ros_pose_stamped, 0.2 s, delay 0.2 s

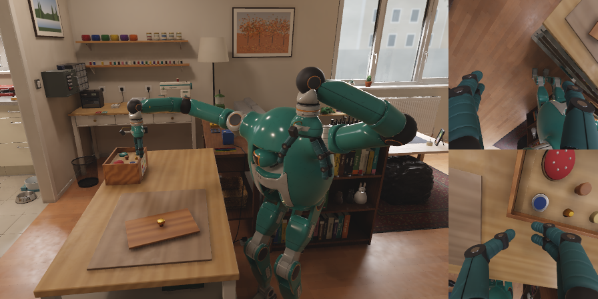R 452 -550 150, 0 1 -100, -40 -92 -1, 26, tips 0 -22 146, 12 21 147, -12 21 146. L 425 324 335, 0 0 -100, 0 -100 0, 126, tips 0 75 145, 12 -74 147, -12 -74 147. Base. Camera 1121 704 662, -67 -66 -34, -70 71 -1
right_pose: {position: {x: 0.4523, y: -0.5496, z: 0.1504}, orientation: {x: -0.979, y: 0.203, z: 0.002, w: 0.004}}
right_gripper: {position: 0.0258}
right_thumb: {thumb_x: 0.0000, thumb_y: -0.0219, thumb_z: 0.1456}
right_index: {index_x: 0.0115, index_y: 0.0212, index_z: 0.1469}
right_middle: {middle_x: -0.0115, middle_y: 0.0208, middle_z: 0.1464}
left_pose: {position: {x: 0.4249, y: 0.3244, z: 0.3348}, orientation: {x: 1.000, y: 0.000, z: -0.001, w: 0.000}}
left_gripper: {position: 0.1261}
left_thumb: {thumb_x: 0.0000, thumb_y: 0.0751, thumb_z: 0.1454}
left_index: {index_x: 0.0115, index_y: -0.0741, index_z: 0.1465}
left_middle: {middle_x: -0.0115, middle_y: -0.0741, middle_z: 0.1465}
base: {forward: 0.0000, left: 0.0000, turn_left: 0.000}

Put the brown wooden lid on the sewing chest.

right_pose: {position: {x: 0.4983, y: -0.4406, z: 0.1408}, orientation: {x: -0.906, y: 0.424, z: 0.002, w: 0.006}}
right_gripper: {position: 0.0256}
right_thumb: {thumb_x: 0.0000, thumb_y: -0.0211, thumb_z: 0.1456}
right_index: {index_x: 0.0115, index_y: 0.0211, index_z: 0.1468}
right_middle: {middle_x: -0.0115, middle_y: 0.0202, middle_z: 0.1464}
left_pose: {position: {x: 0.4249, y: 0.3245, z: 0.3348}, orientation: {x: 1.000, y: 0.000, z: 0.000, w: 0.001}}
base: {forward: 0.0001, left: 0.0001, turn_left: 0.000}
